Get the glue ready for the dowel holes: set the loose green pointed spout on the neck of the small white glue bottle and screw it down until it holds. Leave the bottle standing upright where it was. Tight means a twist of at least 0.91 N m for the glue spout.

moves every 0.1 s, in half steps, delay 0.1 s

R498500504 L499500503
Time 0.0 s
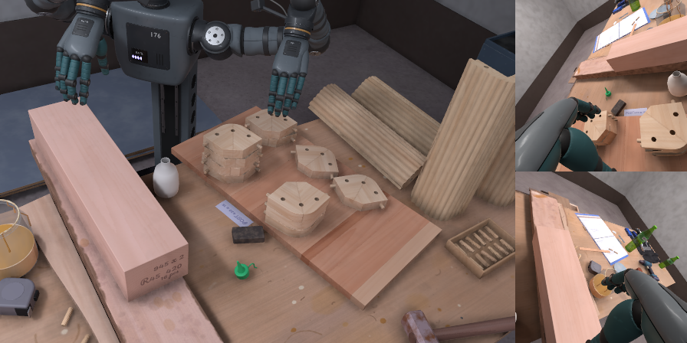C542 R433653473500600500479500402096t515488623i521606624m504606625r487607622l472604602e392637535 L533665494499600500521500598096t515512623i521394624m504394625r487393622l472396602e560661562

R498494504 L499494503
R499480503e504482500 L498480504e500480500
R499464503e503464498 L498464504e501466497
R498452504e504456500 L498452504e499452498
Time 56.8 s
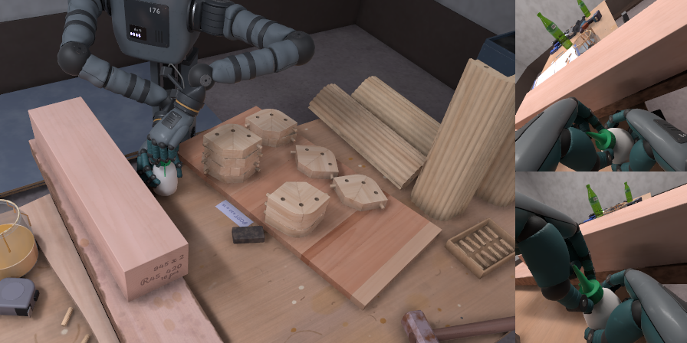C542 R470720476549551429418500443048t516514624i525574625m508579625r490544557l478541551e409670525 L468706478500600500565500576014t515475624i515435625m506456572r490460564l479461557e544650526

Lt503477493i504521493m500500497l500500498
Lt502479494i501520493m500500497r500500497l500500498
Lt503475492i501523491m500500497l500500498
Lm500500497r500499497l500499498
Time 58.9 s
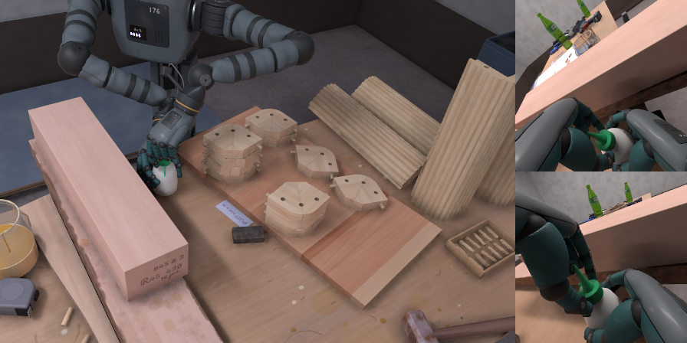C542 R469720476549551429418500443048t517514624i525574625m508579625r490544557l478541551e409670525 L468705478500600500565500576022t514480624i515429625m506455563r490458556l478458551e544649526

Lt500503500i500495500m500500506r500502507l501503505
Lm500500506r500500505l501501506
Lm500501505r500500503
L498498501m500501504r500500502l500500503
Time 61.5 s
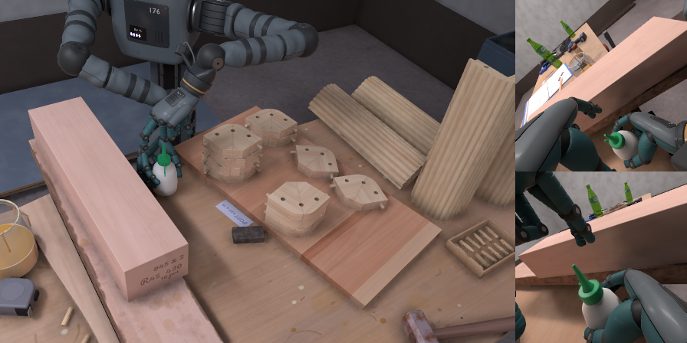C542 R469720476549551429418500443048t517514624i525574625m508579625r490544557l478541551e409670525 L470691480500600501580500561096t515512623i524395624m506395625r490459566l478461559e546646529

L497502502495510499500t500487501i500511500m500512500
L497502502494514497500t500490500i500510500m500512500
L496502500494516497500i500511500m500512500
L494502501494518497500t499496498i500511500m500512500
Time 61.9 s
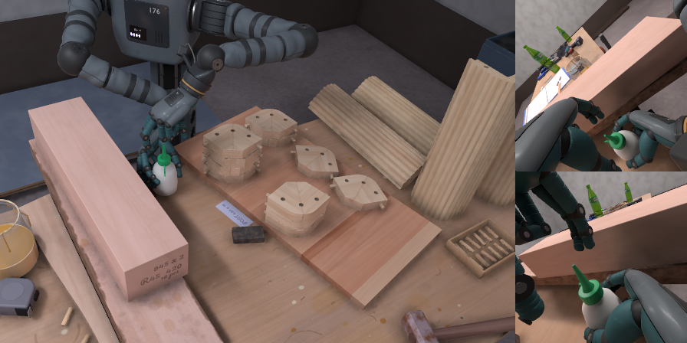C542 R469720476549551429418500443048t517514624i525574625m508579625r490544557l478541551e409670525 L470692480501600497584501555072t516497626i524410626m506411625r490459566l478461559e546646529

L494502501491518496500t500492500i500510500m500511500
L494502501491520496500t500489500i500506500m500505500
L494504501491522496500t500489500i500505500m500504500
L494504501489522497500t500499500i500502500m500501500
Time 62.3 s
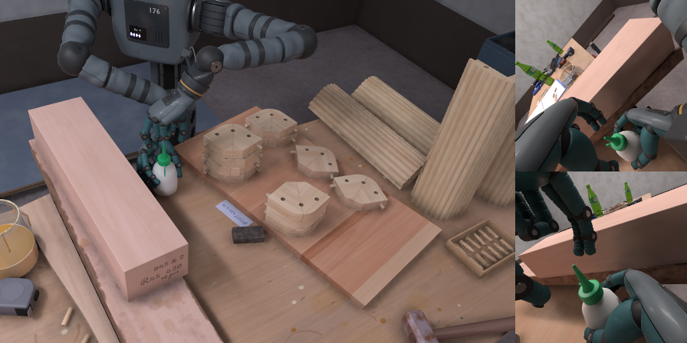C542 R469720476549551429418500443048t517514624i525574625m508579625r490544557l478541551e409670525 L469692480503600491591501542051t515489625i524422626m506424625r490459566l478461559e546647528

L494502501489522497500t500492499i499508499m500507499r500500499l501500499
L497502502490522494500t500498500i500502500m500501500r500500501l501500501
Rm498483494 L496504500490520494500t500495500
L494508501488520495500r500500501l500500501
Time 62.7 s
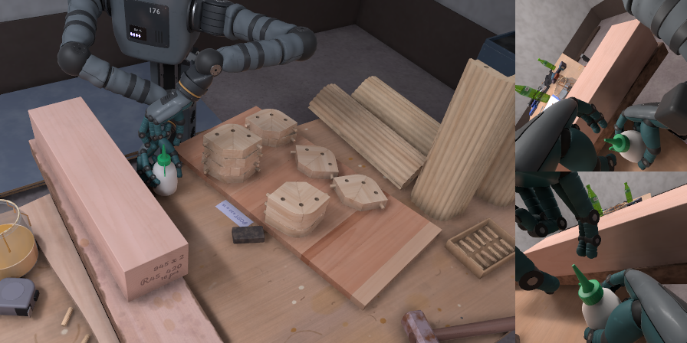C542 R469720476549551429418500443048t517514624i525574625m508579625r490544557l478541551e409670525 L468693479504598482597501526038t515482624i523428625m506429625r490459565l479461559e545647528

L495514503486518496500
L497522506485514497500
L499526505483510499500
L499528505483508499500
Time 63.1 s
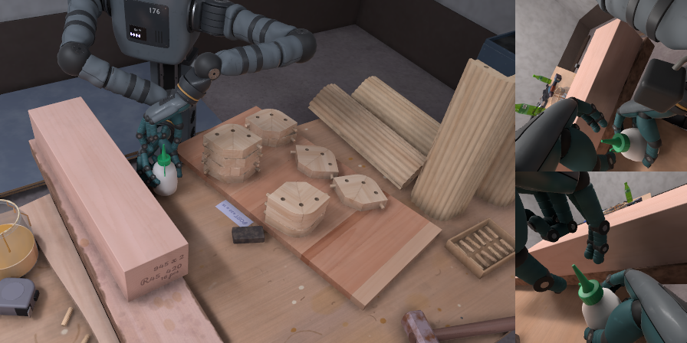C542 R469720476549551429418500443048t517514624i525574625m507579625r490544557l478541551e409670525 L468696479504596472599500513039t515480625i524426626m506426625r490459566l479461560e546649528

L499526503487504498500
L499524503490502499500
L498518504493502500500
L498514504
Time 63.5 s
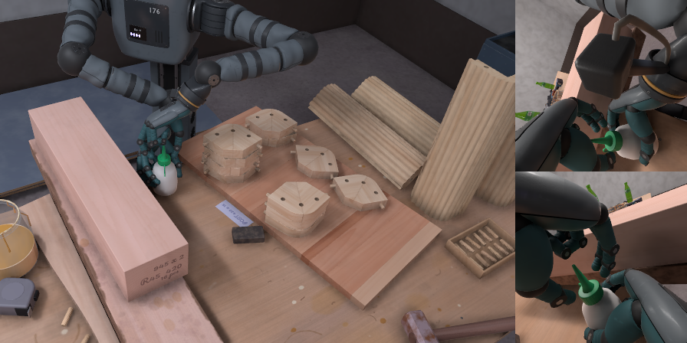C542 R469720476549551429418500443048t517514624i525574625m507579625r490544557l478541551e409670525 L468702479503592462600500509039t515480625i524426626m506426625r490459566l479461560e547651529

L499512503497500499500e500496500
L499512503
hold
hold
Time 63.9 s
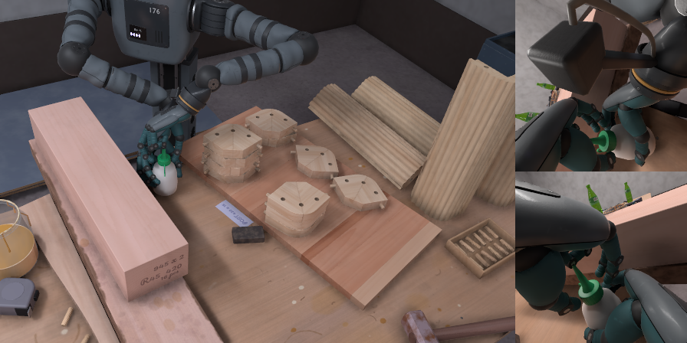C542 R469720476549551429418500443048t517514624i525574625m507579625r490544557l478541551e409670525 L468705479503591460600500508039t515480625i524426626m506426625r490459566l479461560e547651530

hold
L500500504497500499500t500495500i500506500m500504500
Lm500505500
L500502504497500499500t500495500i500507500m500505500
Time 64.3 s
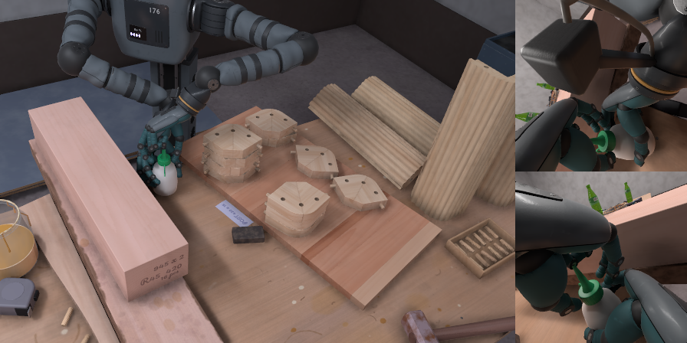C542 R469720476549551429418500443048t517514624i525574625m507579625r490544557l478541551e409670525 L468705479504591459600500508037t515479625i524428626m506427625r490459566l479461560e547651530

Lt500500499i500507500m500505500
Lt500501500i500507500m500505500
L499500503i500502499m500505500
L499500503495500499500m500505500
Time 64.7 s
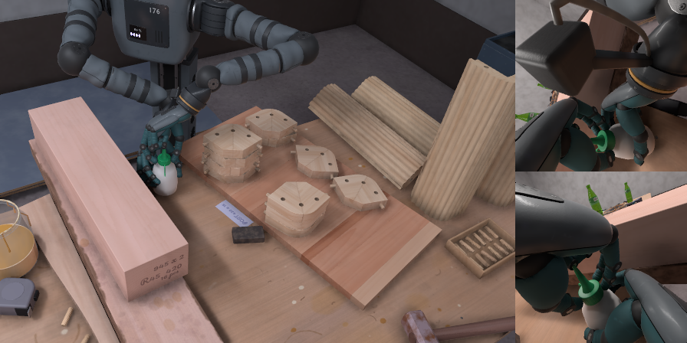C542 R469720476549551429418500443048t517514624i525574625m507579625r490544556l478541551e409670525 L468705479504591458600500508028t515478624i524435626m506434625r490459566l479461560e548652530

L500502504490500499500m500505500
L500502504488500500500t501487497i499509498m500505497r500500499l500500499
L500502504488500500500t502475493i498515496m500510495r500500497l500500497
L500502504492500498500t503466488i497519494m499514493l501500497
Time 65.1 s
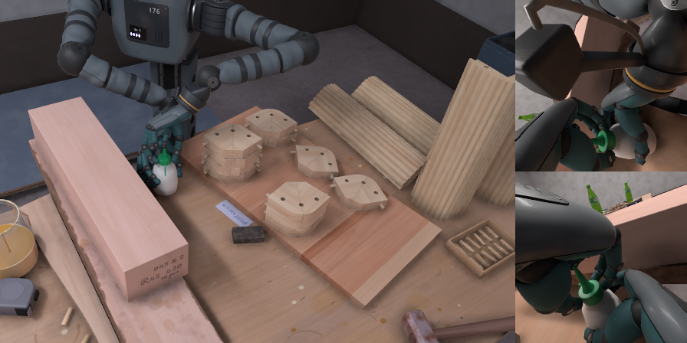C542 R470719477549551429418500443048t516514624i525574625m508579625r490544556l478541551e409670525 L468705479504588453600500508026t515477625i524435625m506437626r490459566l479461560e548652531

Lr500500497
Li496519493r500500497l501499497
hold
Lr500500497
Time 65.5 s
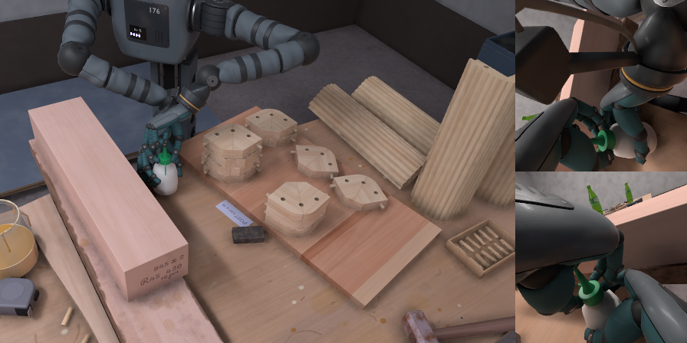C542 R470719477549551429418499443048t516514624i525574625m508579625r490544556l478541551e409670525 L468705479504587451600500508023t514475624i524436625m505439624r490459564l479461556e549652531

Ll500500498
hold
hold
L498500501500500500500i498520493m500511495r500500497l500499498
hold
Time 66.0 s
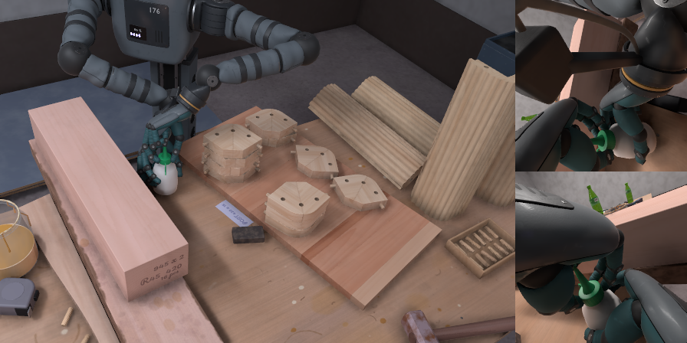C542 R470719477549551429418499443048t516514624i525574625m508579625r490544557l478541551e409670525 L468706479504587452600499508023t514476624i523436625m505439624r490459563l479460554e549652531

hold
Lr500500497l500499499
Lt504471490i496517494m500510495
L501500502504500500500t502486497i498508498m500505498r500500499
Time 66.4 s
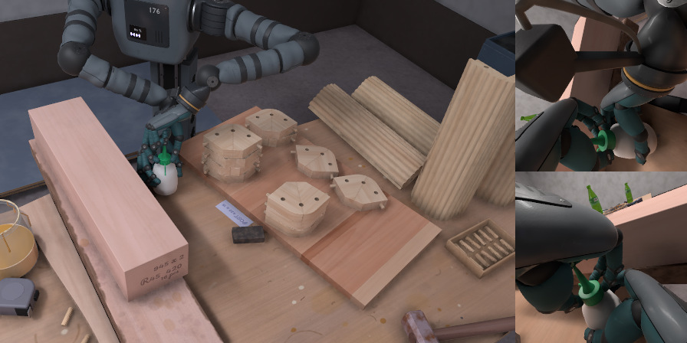C542 R470719477549551429418499443048t516514624i525574625m508579625r490544556l478541551e409670525 L468705479504588452600500508022t514476624i526437625m505439624r490458559l478459552e548652531

L502500499514500501500t500501500i500499500m499500500r500500502l500501501
L501500497519498500500m500499500
L500498500519498500500t500502500i500499500m500499500
L500498500513500502500t500502500i500499500m500499500
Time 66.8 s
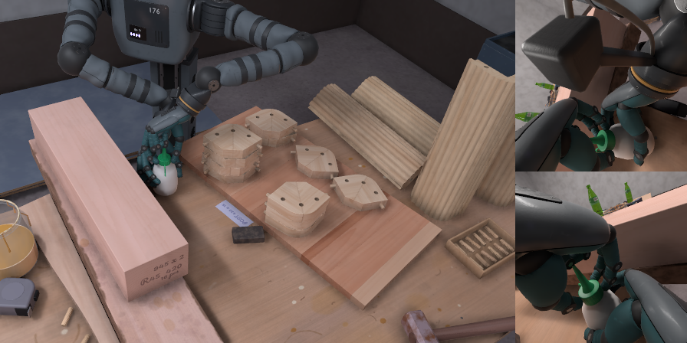C542 R470720476549551429418500443048t516514624i525574625m507579625r490544556l478541551e409670525 L468706479504593462600499509027t514477624i526434626m505437625r490458561l478460552e547652529

Lt500504499i500497499m500497499
Lt500504500i499492500m501491500r500500502l501501502
Lt500501500i499494500m501489500l501502503
Li499496500m501494500r500500502l501501505
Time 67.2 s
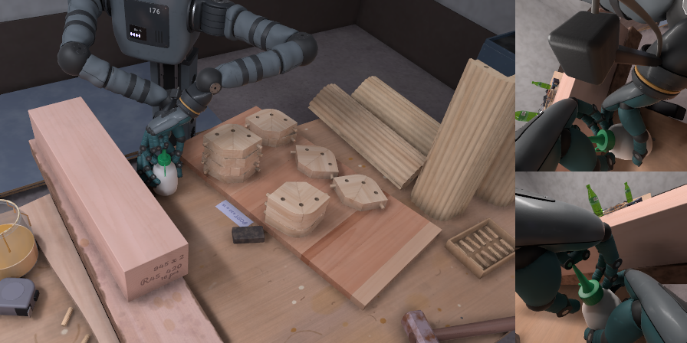C542 R470720476549551429418500443048t516514624i525574625m507579625r490544556l478541551e409670525 L468706479503594466600500508036t514481624i525429626m506430625r490458562l478460554e547651529

Lt501498500m500499500r500500502
Li499500500
Ll500500502
L498498504t500496500i500504500m500503500r500502502l500500502
L499498505t500495500i500505500m500504500
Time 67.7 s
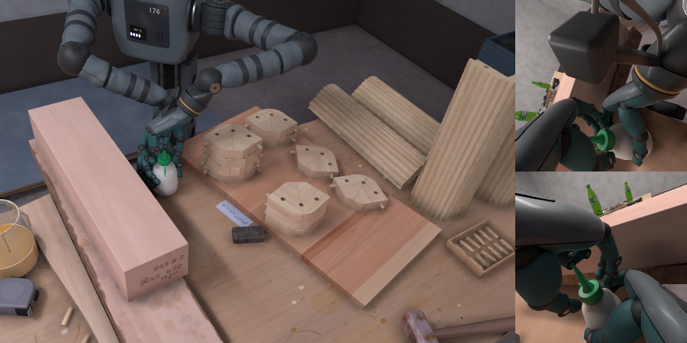C542 R470720476549551429418500443048t516514624i525574625m507579625r490544556l478541551e409670524 L468705479503594466600500508037t515479624i524427626m506427625r490458564l479461558e547651529

L499500505i500505500m500504500
Lt500496500i500505500m500504500
Rt496532493 L498500504t500501500i500505500m500504500
Li500506500m500504500
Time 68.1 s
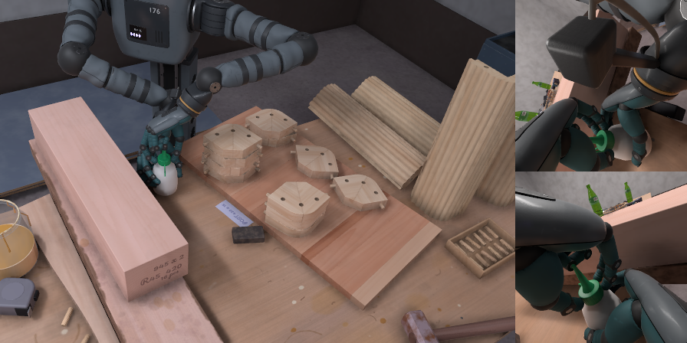C542 R470720476549551429418500443048t516514624i525574625m507579625r490544556l478541551e409670525 L468705479503594466600500508028t515476624i524433626m506432625r490460566l479461560e547651529

Li500501500m500504500
Lt501490498i499504498m500502499
Lt502477495i498510497m500507497r500500497l501500498
Lt503471491i498514495m500511495
Lt502477493i498512496m500509496r500500497l501500497
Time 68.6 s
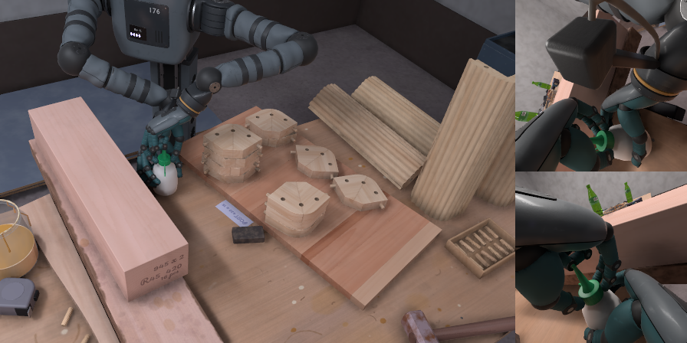C542 R470720476549551429418500443048t517514624i525574625m507579625r490544556l478541551e409670525 L468706479503594466600500508024t515474624i524435625m506435625r490460565l479461559e547651529

Lt502476493i498514496m500511496r500500497l501500497
Lt503475492m500512496r500500497
Lt503474491i498515495m500512495r500500497l500500498
Lt503471490i498516495m499513495r500500497l500500498
Lt503468488i497517494m499514494l500499498
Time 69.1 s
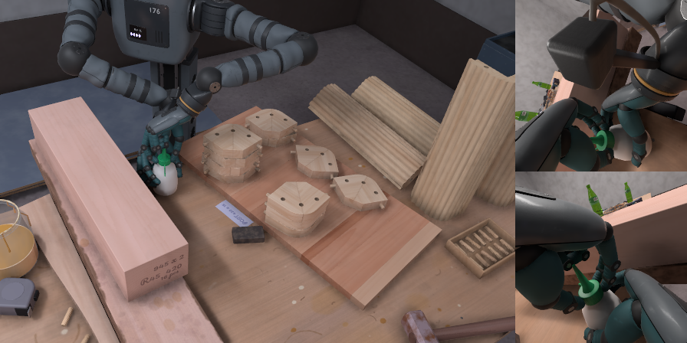C542 R469720476549551429418500443048t517514624i525574625m507579625r490544556l478541551e409670524 L468705479503594466600500509023t515474624i524436626m506435625r490460560l479461554e547651529

Lr500499497l500499498
Ll500499498
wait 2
L501500502497520499500r500498499l500499499
L503500501496540500500
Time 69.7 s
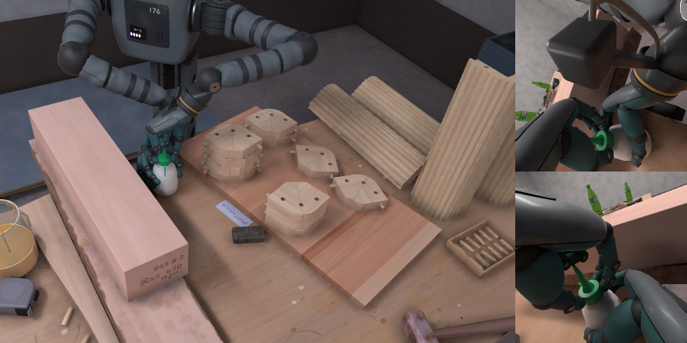C542 R469720476549551429418500443048t517514624i525574625m507579625r490544556l478541551e409670525 L468705479502594465600500506023t515474624i524436626m506435625r490459557l478460552e547651529

L502502499496548500500
L502502499497548499500
L500502500497548499500t497470488i498520493m500514493r499499500l500499500
L500502500497546502500
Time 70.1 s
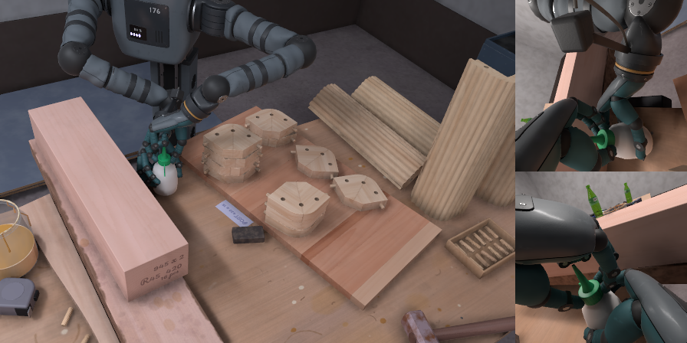C542 R469720477548551429417500444048t517514624i525574625m507579625r490544556l478541551e409670525 L469705479490593465596500472023t521473624i523434626m506436625r490458556l478459551e546653528

L498502501497530502500t493471489
L497502502498512501500
L498502504t490472489
Rt494531493
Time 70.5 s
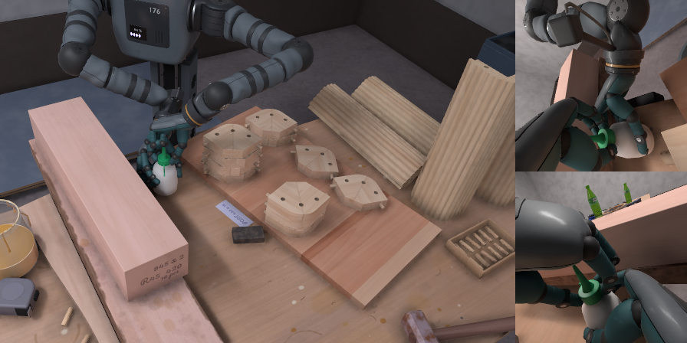C542 R469720476548551429417499444048t518514624i525574625m507579625r490543556l478541551e409670525 L468705478483592465590500457022t523472623i524433626m506437625r490457556l478458551e544654526

L498502504500506500500t489472489
L498504501498524501500e488500488
L498504501497544502500t488472489
L500504500495552503500
L498504501495550503500t486472489m500512494
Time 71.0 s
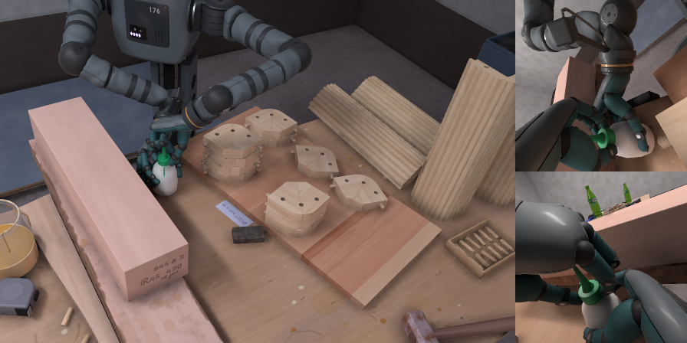C542 R469720476548551428417499444048t518514624i525575625m507579625r490543556l478541551e409670525 L468705478478592468583500444022t523472623i524433626m506437625r490457556l478458551e542655524

L499504503497534502500
Rt492532493 Lt482473489i498523492
Lm501509495
hold
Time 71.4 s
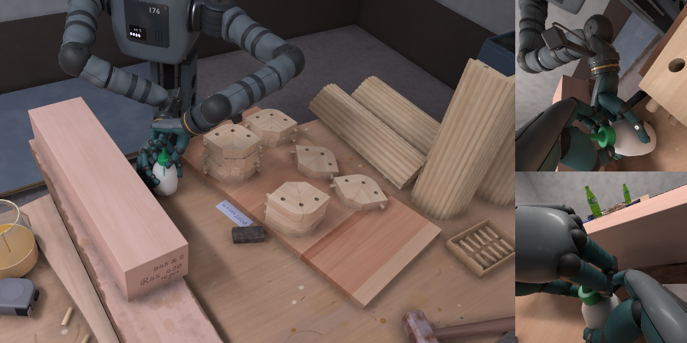C542 R469720477547551428417499444048t518513624i525574625m507579624r490543555l478541551e409670525 L468706478469591472568501427020t516471623i524432626m505440624r490457556l478458551e539656520

L499500503500500500500
Lm500507496
hold
hold
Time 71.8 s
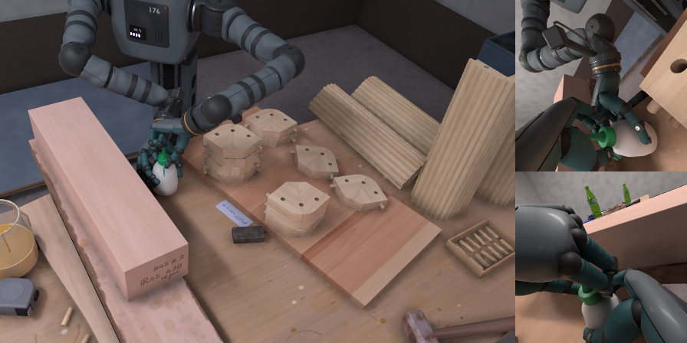C542 R469720477547551428417499445048t518513624i525574625m507579624r490543555l478541551e409670525 L468706478468591472569502428020t516472623i525433626m507440624r490457556l478458551e539656521

L499500503500500500500
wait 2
Rt491532492
Lt494474490i497521493
L499500503499502494500t495487496i499510497m500504498
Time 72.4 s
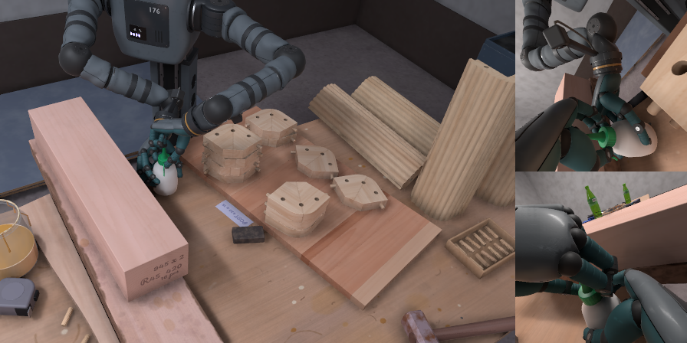C542 R469720477547551428417499445048t518513624i525574625m507579624r490543555l478541551e409670525 L468706478468591472570503429020t515472623i525433626m507439624r490457556l478458551e539656521

L500500504501496490500t499500500i499500500m500499500
L500500507509478488500t500501500i500499500
L500500507518456483500t499501500i500498500m500498500
L498498504527438482500t500501500i500498500m500497500
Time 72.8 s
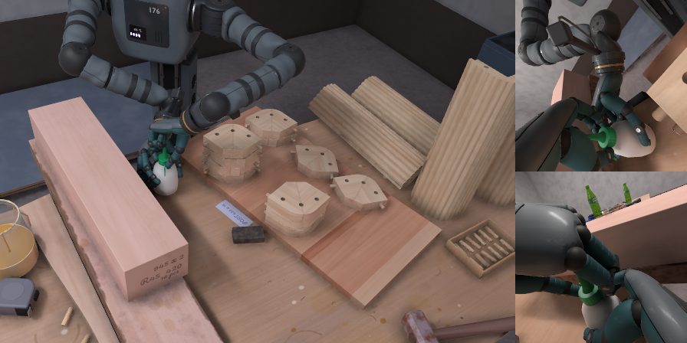C542 R470720477548551429417500444048t517513624i525574625m507579624r490544556l478541551e409670525 L468706478476593472576501435024t516474624i524432626m506439624r490457556l478458551e539655521

L497498502535426484500t501502500i500497500m500496500e496482498
L496498500537418488500t501506500i500494500m500489501r500500503l500500502
L495498499535410493500t501506500i500496499m500489500r500500504l501502505
L498498497525412499500t500504500i499498499m500493500r500501504l501504505e514480515
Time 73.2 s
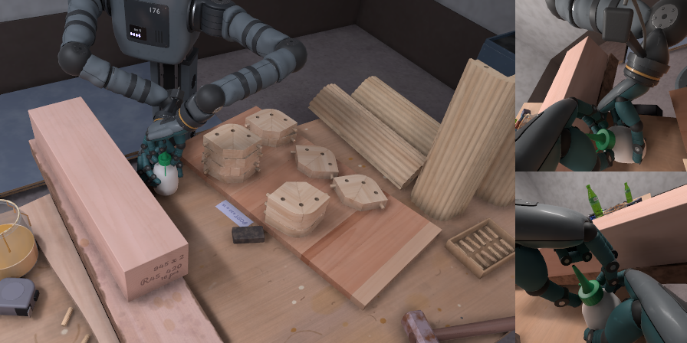C542 R470720477548551429418500443048t516513624i525574625m507579624r490544556l478541551e409670525 L468706479498599489598500482032t515478624i524428626m507433625r490457557l478458551e540652521

L499500498510422501500t500500501m500499500r501504505l501502505
L498500501500428500500i500501500r500503504l500500503e518474522
L496498505500432500500t500498500i500501500r500502503l500500503
L496498505500436500500r500500502
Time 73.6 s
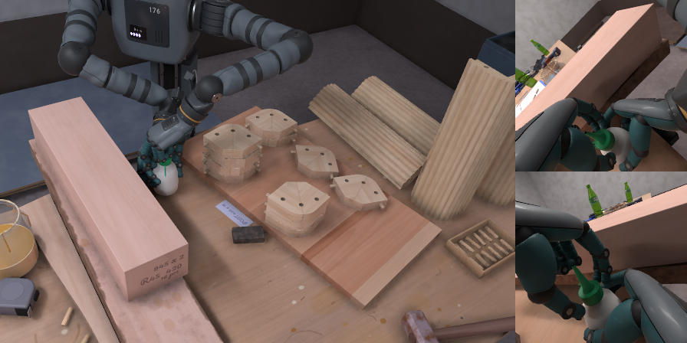C542 R470720477549551429418500443048t516513624i525574625m507579624r490544556l478541551e409670525 L469706478501600500591499542039t515481625i524426625m506426625r490461563l478461558e543647525

L497498502498458501500
Lr500499501
Lr500499501l501500500
hold
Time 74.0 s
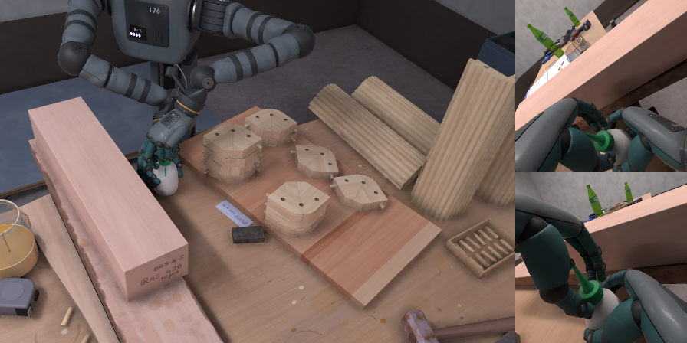C542 R470720477549551429418500443048t516513624i525574625m507579624r490544556l478541551e409670525 L468706479500600500573500568037t516479624i524427625m506427625r490460565l478461559e544645526

Lt499499500i500502500m500501500
L500500500t499496500i500505500m500504500
L502500499t500496500
Lt500496500i500505500m500504500
Lt500501500i500505500m500504500
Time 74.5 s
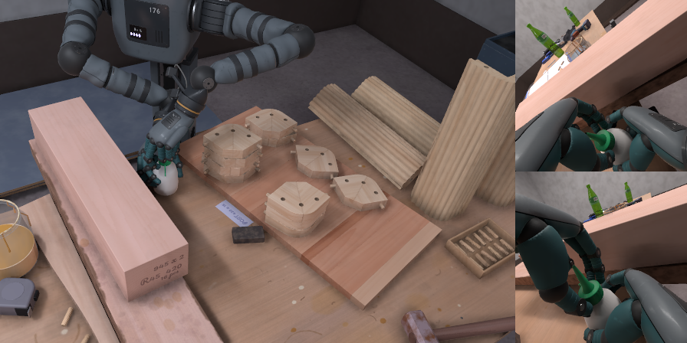C542 R470720477549551429418500443048t516513624i525574625m507579624r490544556l478541551e409670525 L469706478501600500574500568032t515477624i524431625m506430625r490460566l479461559e544645526

Li500505500m500504500
Li500505500m500504500
Li500500499m500504500
Li500499500m500504501
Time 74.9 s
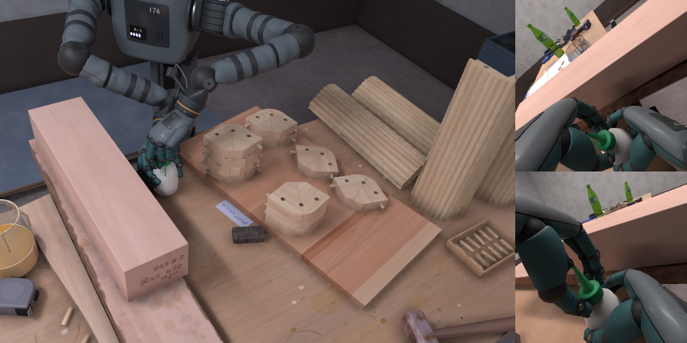C542 R470720477549551429418500443048t516513624i525574625m507579624r490544556l478541551e409670525 L469706478500600500574500568028t515478624i524435626m506434625r490460566l479461559e544645526

Lm500504500
Lt501489498i499506499m500504498r500500499
Lt501479495i498511497m499508496r500500497l500500498
Lt501481495l501500497
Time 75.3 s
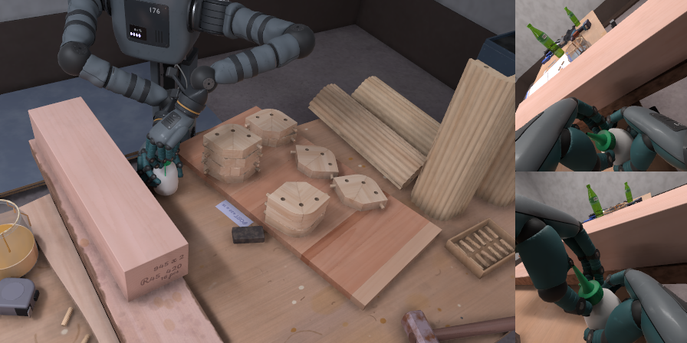C542 R470720477549551429418500443048t516513624i525574625m507579624r490544556l478541551e409670525 L469706478500600500574500568025t515477624i524436625m507437625r490460565l479461559e544645526

Lt502480495i498511497m499509496r500500497
Lt502479494i499512496m500510496r500500497l501499497
Lr500500497
Lr500500497l500500498
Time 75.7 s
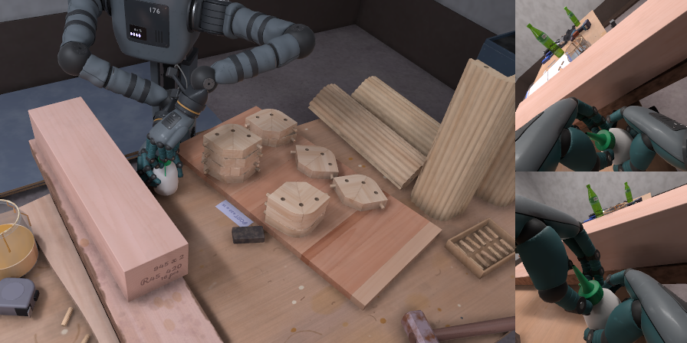C542 R470720477549551429418500443048t516513624i525574625m507579624r490544556l478541551e409670525 L469706478500600500574500568024t515476624i524436625m506437625r490460561l479460555e544645526

Li498511497r500500497l500500498
hold
Lt502479494r500499498l500499498
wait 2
L498498501500510500500i497511496r499499499l500499499
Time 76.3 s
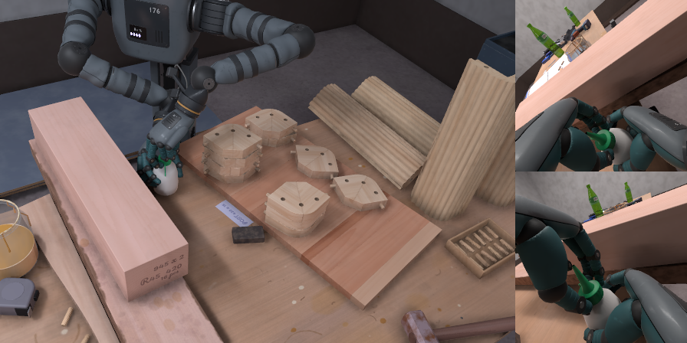C542 R470720477549551429418500443048t516513624i525574625m507579624r490544556l478541551e409670525 L469706478500600500574500568023t515475624i525436626m506437625r491459558l479460552e544645526

L497498499500522500500
L496500498500528500500
L496498498500528500500m500508496r500499499
L496498498500528500500t499476493i499512496
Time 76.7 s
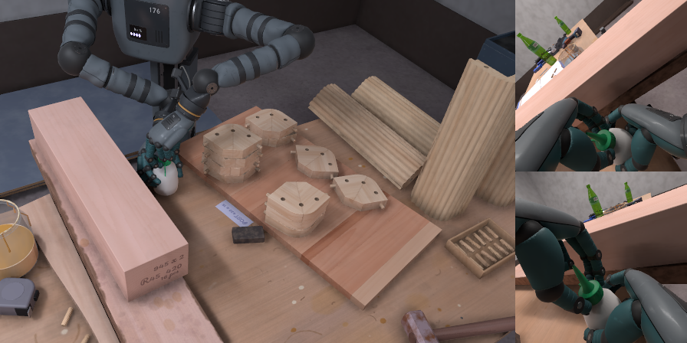C542 R470720476549551429418500443048t516513624i525574625m507579624r490544556l478541551e409670525 L468706478500600500582500557023t517476624i523436625m506438625r490459557l478459551e544646526

L495500496498530501500t498473491i498514495m500509496r500498499
L494498497498530501500t497470490i498515495m499509496
Rt491532492m499484495 L495498499500528500500t496468488i498516494m499509496
L494498497498528501500t494469488
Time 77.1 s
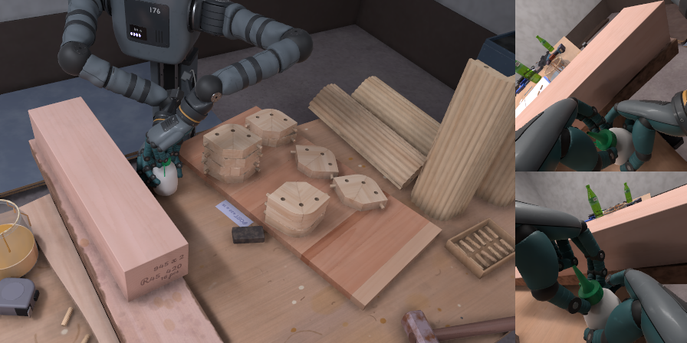C542 R469720476548551429417500444048t517513624i525574625m507579624r490544556l478541551e409670525 L468706477500600500592499538022t521476624i523436625m506440624r490457556l478459551e542647524

L492498498498528501500t492469488
L493498500498520501500
Lt489469489m501506497
Lt487469488
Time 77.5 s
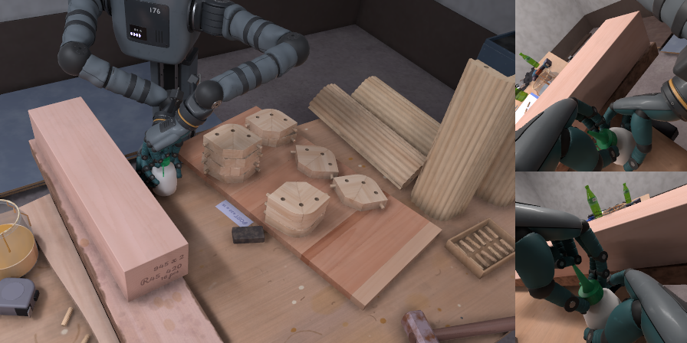C542 R469720476548551429417500444048t517513624i525574625m507579624r490544556l478541551e409670525 L468706477500600500598500522021t524475624i523436625m505442623r490457556l478459551e540649522

hold
hold
L494498501500508500500t485469488
L494498501500514500500
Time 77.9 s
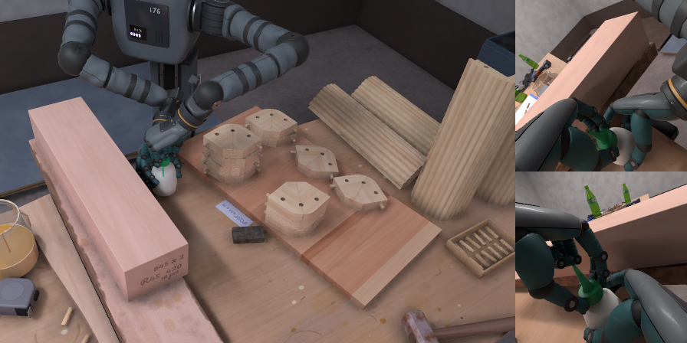C542 R469720476547551428417500445048t517513624i525574625m507579624r490544556l478541551e409670525 L468706477500600500598500521021t524475624i523436625m506441623r490457556l478459551e540649522

L494498501498516501500t483469488m500505498
L495498503498518501500e490498492
L493498504500518500500
L491498505500516500500t494468488i498521493m500508498
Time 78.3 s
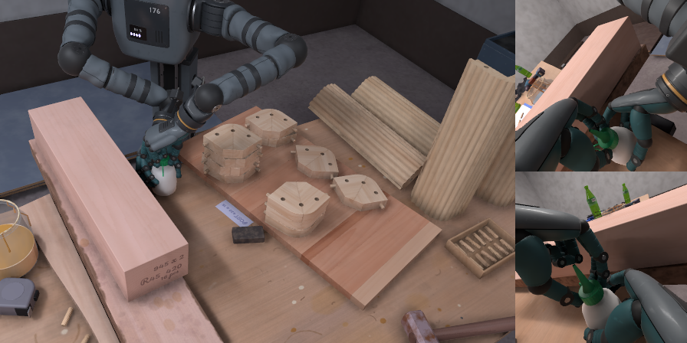C542 R469720476548551428417500444048t516513624i525574625m508579624r490544556l478541551e409670525 L467706476500600500599500511013t507468622i523437625m506444623r490457556l478459551e539649521

L494498506500516500500t506480494i497521493m499510496
L495498508500516500500t507479493
L495500508500516500500t507476492m499506497
L496500509501518497500t507472490i496522492m500503499
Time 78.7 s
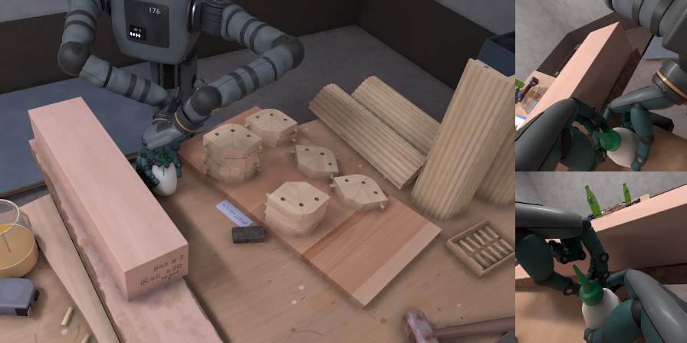C542 R469720476548551428417500444048t516513624i525574625m508579624r490544556l478541551e409670525 L467706476499600500600501501007t506468622i524439625m505452620r490457556l478459551e537649519

L494500510501518497500
L494502510502516499500t507471488i496524490m500501500
hold
L496502509502506499500t506471489i495522491m500503499
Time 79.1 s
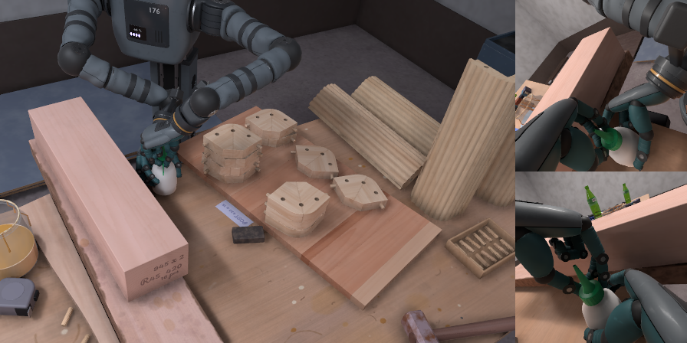C542 R469719477548551428417500444048t516513624i525574625m508579624r490544556l478541551e409670525 L466706476500600499600500491007t509469623i526439626m505453620r490457556l478459551e536650518

hold
hold
L499500503500500500500t506470488i493522490m500501499
hold
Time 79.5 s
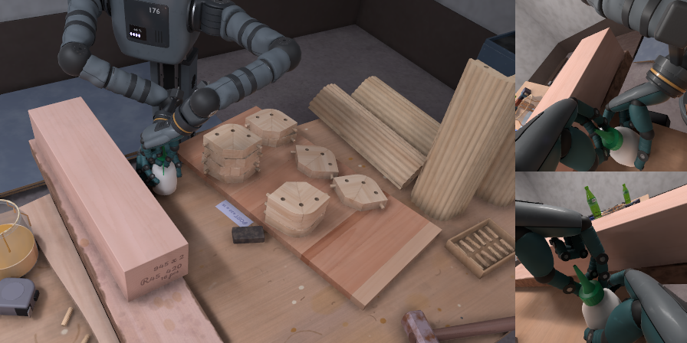C542 R469719477547551428417499445048t516513624i525574625m508579624r490544556l478541551e409670525 L466705476500600499600500491007t510469623i526439626m506455619r490457556l478459551e536650518

hold
Lt509471489i501523491
L498500501500500500500
hold
